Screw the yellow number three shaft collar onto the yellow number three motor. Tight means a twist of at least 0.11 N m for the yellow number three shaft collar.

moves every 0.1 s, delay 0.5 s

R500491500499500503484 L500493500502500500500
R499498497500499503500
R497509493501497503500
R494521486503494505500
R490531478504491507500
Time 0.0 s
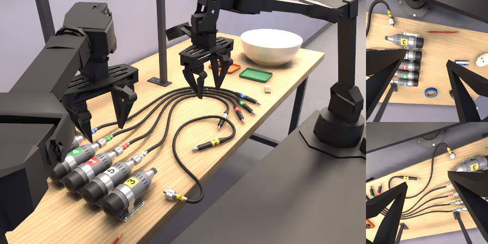C531 R513582423502600501434502425066 L462579376500600498433498426066

R486541471505488510500
R483549467506486512500
R479556465507485514500
R477560465508485515500
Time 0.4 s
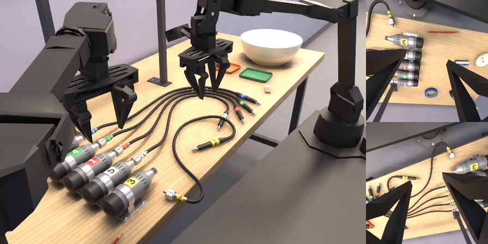C531 R512583422501600501434501425050 L462579376500600498433498426066

R475563467507485515500
R474563471507485515500
R474560477506486514500
R476554483506487513500
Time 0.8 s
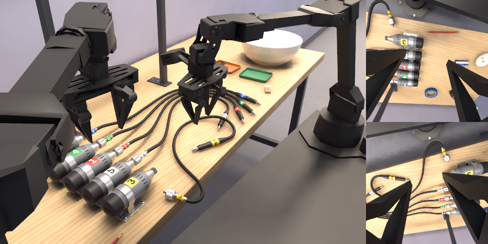C531 R507597414491599507443500418050 L462579376500600498433498426066

R477542490504491510500
R478528496501495508500
R482515499
hold
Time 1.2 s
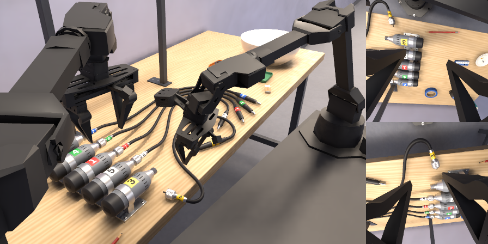C531 R500618404475596512457500410050 L462579376500600498433498426066

hold
hold
R492491500499501503491
R491493501
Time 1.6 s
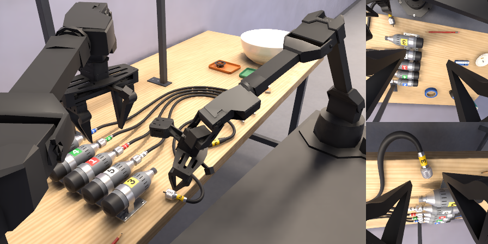C531 R493634401465593513466501406050 L462579376500600498433498426066

R489497502
R487503502
R485508503
R484511503
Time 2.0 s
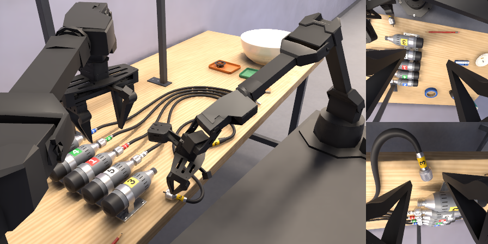C531 R493636402465593513466501406050 L462579376500600498433498426066

R483511503
R483508502
R485504502499501504500
hold
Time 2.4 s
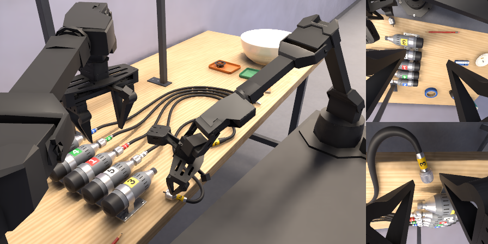C531 R492638402465593514466501406041 L462579376500600498433498426066

hold
R491491499
R491491499499500503460
hold
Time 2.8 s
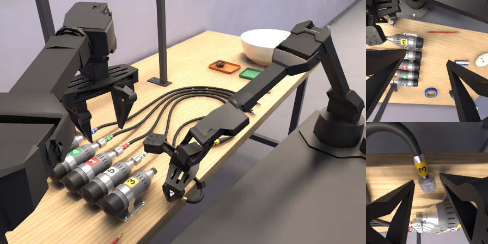C531 R489645404465593514466502406041 L462579376500600498433498426066

R492492499
hold
hold
hold
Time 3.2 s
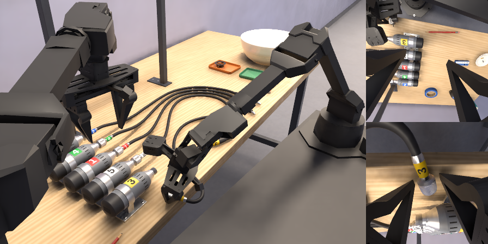C531 R488646404465592514466502406041 L462579376500600498433498426066

R491481500498501504500
R490473500498500505500
R492469503498495504500
R494466507500487503500
R494464513501477502500
R494466520502469501500
R492468526502463500500
R490470530503459500500
R490473533503458500500
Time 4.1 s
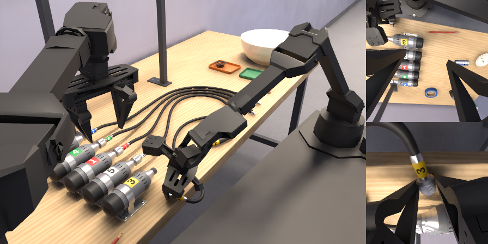C531 R488646404464592514467502406024 L462579376500600498433498426066

R490476534503457499500
R489482532503459499500
R487487530502462499500
R484488524502466500500
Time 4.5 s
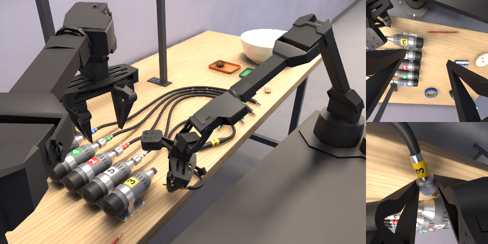C531 R489641408464593506501507400024 L462579376500600498433498426066

R482488517501471500500
R484491507501479501500
R486491498500487501500
R487490494
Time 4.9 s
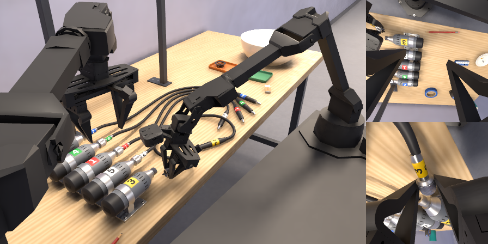C531 R487640418470595494550510414024 L462579376500600498433498426066

hold
R490490496
hold
R492489497
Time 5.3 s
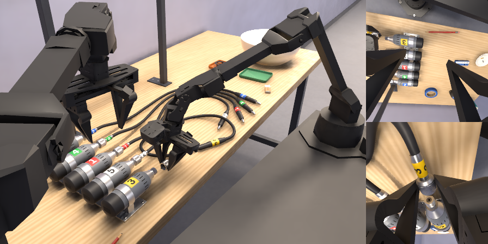C531 R485640424477596487578510438024 L462579376500600498433498426066

hold
hold
R492486496501500504500
R491485495502500504500
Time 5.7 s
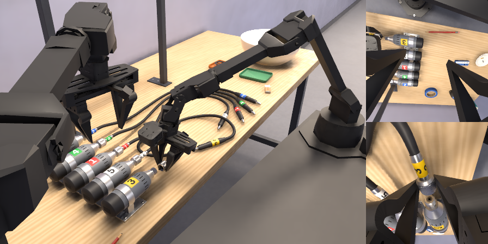C531 R484640423479597486580509441024 L462579376500600498433498426066

R490484494
R490485493
R490487494
R491488494
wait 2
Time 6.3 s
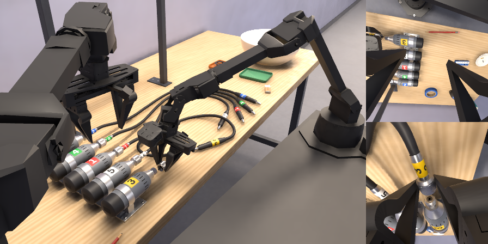C531 R483640423478597487580510441024 L462579376500600498433498426066

hold
hold
R491488500499501503500
R489488501499502503500
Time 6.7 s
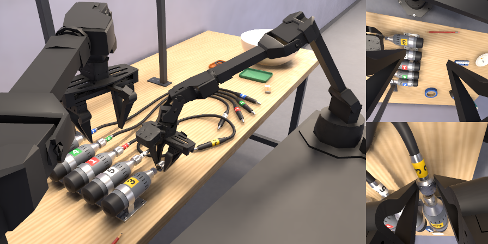C531 R482639421478597488580511442024 L462579376500600498433498426066

R489488498498501503500
R490488495
R491488494499500503500
R491487494
hold
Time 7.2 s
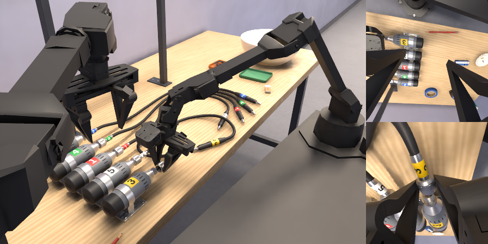C531 R482639421478597488580511442024 L462579376500600498433498426066

R490486494
R490485493499499505500
R490485492
hold
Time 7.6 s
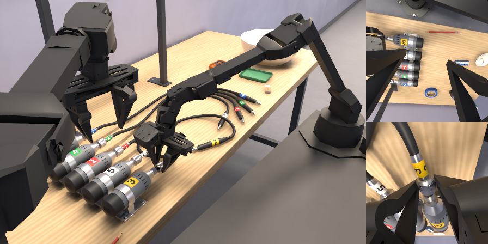C531 R482639421479597488580511441024 L462579376500600498433498426066

R490485492
hold
hold
R492479490500499508500
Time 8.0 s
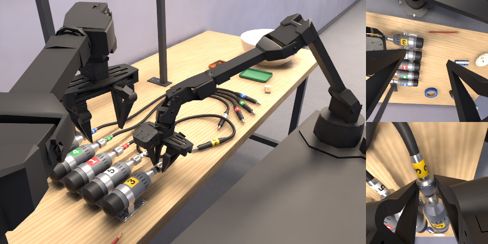C531 R481639421479597489580511441024 L462579376500600498433498426066

R494474488502498512500
R495473486504498516500
R495472484506497519500
R494472484507497520500
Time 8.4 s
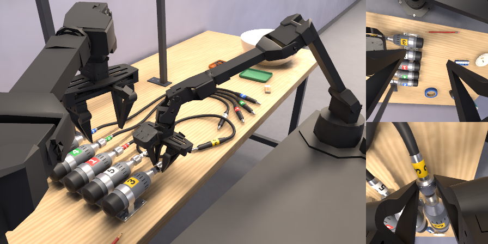C531 R481639421479597489580511441024 L462579376500600498433498426066

R494473484508496521500
R494472483509496522500
R494472482509495523500
R494472481509495522500
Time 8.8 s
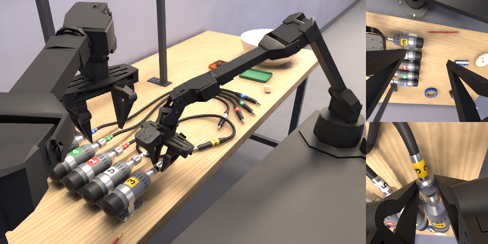C531 R481639421472596493579519441024 L462579376500600498433498426066

R495473482508495520500
R496474482507494518500
R497475482506494516500
hold
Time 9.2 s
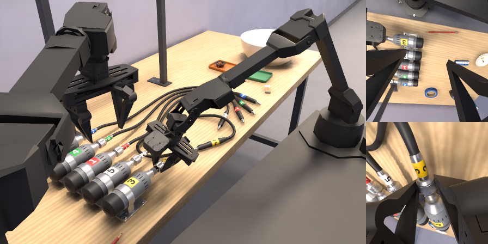C531 R480638421457590504574538444024 L462579376500600498433498426066

hold
hold
hold
R495478488496496507500
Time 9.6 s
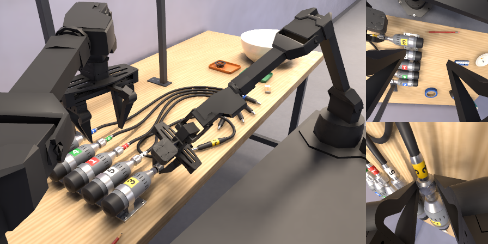C531 R479638420443581512567554449024 L462579376500600498433498426066

R493480492495495507500
R492485489495494506500
R493489487496495504500
R494490490495497499500
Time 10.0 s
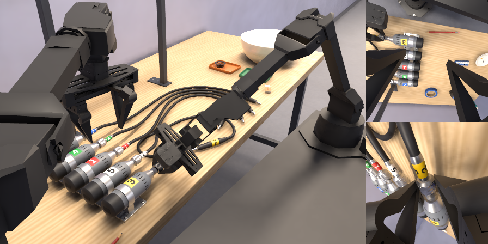C531 R479638420439578514565559453024 L462579376500600498433498426066

R494491493492499494500
R494491495487500486500
R495491495482502480500
R496492496476503473500
